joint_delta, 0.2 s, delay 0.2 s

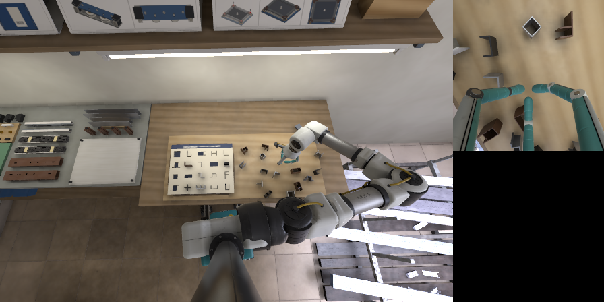R joints 64 87 -87 118 -103 70 -88, 328 -377 924, 0 0 -100, 52 -85 0, 15, tips 0 -14 200, 12 7 200, -12 7 200. Torso joints 476. Base. Camera 31 -19 1975, 36 -5 -93, -14 -99 -1

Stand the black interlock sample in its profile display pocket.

R509640450427566430299499t500500500i500500500m500500500 B500500500
